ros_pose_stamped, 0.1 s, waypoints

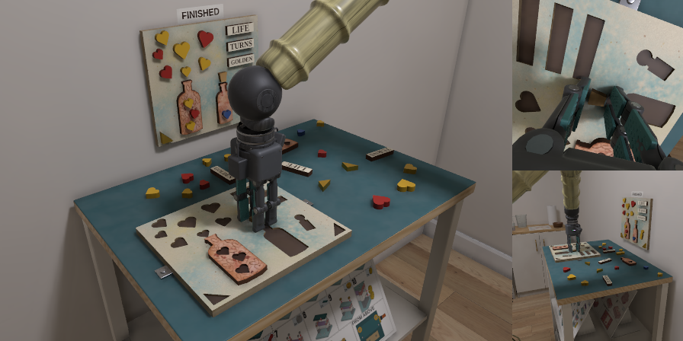R 624 122 32, 0 0 -100, -99 11 0, 32. Base. Camera 157 582 477, 63 -62 -47, -71 -70 -2
pose: {position: {x: 0.6240, y: 0.1219, z: 0.0324}, orientation: {x: -0.666, y: 0.746, z: 0.000, w: 0.001}}
gripper: {position: 0.0321}
base: {forward: 0.0000, left: 0.0000, turn_left: 0.000}

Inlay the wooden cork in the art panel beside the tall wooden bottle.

pose: {position: {x: 0.6242, y: 0.1217, z: 0.0342}, orientation: {x: -0.664, y: 0.748, z: -0.003, w: 0.001}}
gripper: {position: 0.0323}
